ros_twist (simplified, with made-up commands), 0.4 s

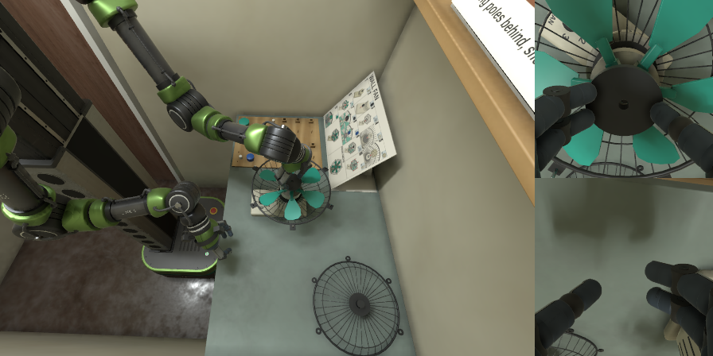R 374 -240 107, 34 7 -94, -21 98 0, 34, tips 0 -26 146, 12 25 146, -12 25 147. L 580 -54 203, -1 0 -100, 84 54 -1, 42, tips 0 29 145, 12 -29 146, -12 -30 147. Base. Camera 508 -451 877, -1 51 -86, 100 3 0

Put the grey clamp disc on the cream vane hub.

right_twist: {linear: {x: 0.000, y: 0.000, z: 0.000}, angular: {x: 0.00, y: 0.00, z: 0.00}}
right_gripper: {position: 0.034}
right_thumb: {thumb_x: 0.000, thumb_y: 0.000, thumb_z: 0.000}
right_index: {index_x: 0.000, index_y: 0.000, index_z: 0.000}
right_middle: {middle_x: 0.000, middle_y: 0.000, middle_z: 0.000}
left_twist: {linear: {x: 0.000, y: -0.001, z: -0.016}, angular: {x: 0.00, y: 0.00, z: 0.00}}
left_gripper: {position: 0.028}
left_thumb: {thumb_x: 0.000, thumb_y: 0.000, thumb_z: 0.000}
left_index: {index_x: 0.000, index_y: 0.000, index_z: 0.000}
left_middle: {middle_x: 0.000, middle_y: 0.000, middle_z: 0.000}
cmd_vel: {linear: {x: 0.000, y: 0.000}, angular: {z: 0.000}}
